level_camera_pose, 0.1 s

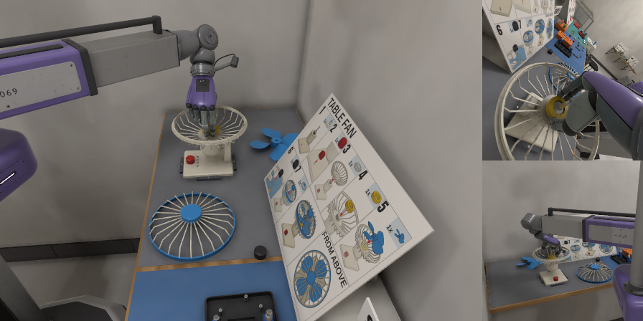R -82 460 749, 0 100 0, 3 0 -100, 40, tips 15 17 122, 24 71 123, 6 71 123, -8 29 64, -17 31 56. Camera 596, 1 61 79, 100 -1 0
R480615437500600500503500400040t500500500i500500500m500500500r500500500l500500500

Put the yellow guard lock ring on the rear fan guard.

R480615437500600500503500400042t500498500i500501500m500501500r499500500l500500499
